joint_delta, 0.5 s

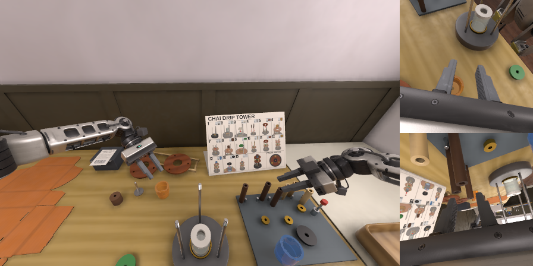R joints 89 53 -114 78 -29 60 -98, 479 -205 146, -6 76 -64, -100 -8 0, 33. L joints 77 60 -92 79 -44 85 -104, 414 248 167, -32 -70 -64, -90 43 -1, 33. Torso joints 458. Base. Camera 127 19 551, 82 18 -54, 21 -98 0

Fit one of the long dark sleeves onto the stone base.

R498489478489520491477500 L502500500502499500502500
